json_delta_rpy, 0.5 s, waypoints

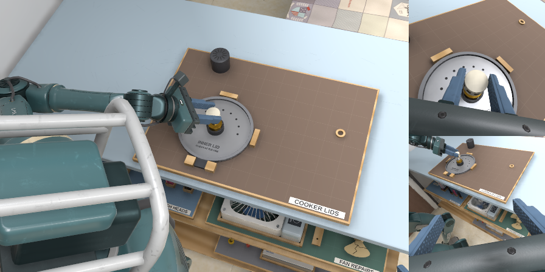R 301 -320 253, 39 76 -52, 89 -45 1, 110. L 457 191 95, 71 -36 -61, -45 -89 0, 35. Base. Camera 56 -288 1013, 31 42 -85, 68 -72 -10

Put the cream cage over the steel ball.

{"right": {"rotation": {"roll": 0.0, "pitch": -0.2, "yaw": 0.0}}, "left": {"position": {"x": 0.2, "y": -2.0, "z": -10.8}, "rotation": {"roll": 0.0, "pitch": 0.0, "yaw": 0.1}, "grip": 0.28}, "base": {"forward": -0.1, "left": 0.0, "turn_left": 0.0}}
